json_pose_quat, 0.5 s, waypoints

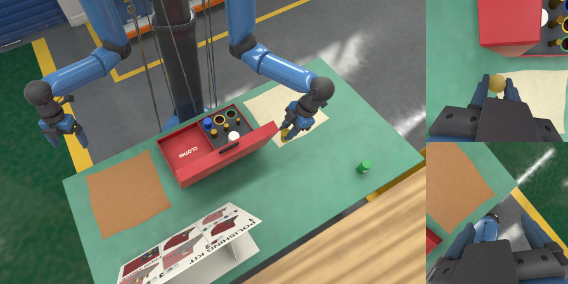R 355 -389 980, 20 -3 -98, -15 -99 0, 94. L 377 369 946, 7 -30 -95, -98 -22 0, 32. Base. Camera 882 91 1843, -48 1 -88, 9 100 -4
{"right": {"position": [0.355, -0.389, 0.980], "rotation": [0.008, 0.992, -0.074, 0.100], "gripper": 0.094}, "left": {"position": [0.377, 0.369, 0.946], "rotation": [0.097, 0.771, -0.617, 0.121], "gripper": 0.032}, "base": [0.000, 0.000, 0.000]}

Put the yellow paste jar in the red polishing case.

{"right": {"position": [0.354, -0.390, 0.980]}, "left": {"position": [0.262, 0.214, 0.965], "rotation": [0.027, 0.889, -0.452, 0.075], "gripper": 0.022}}
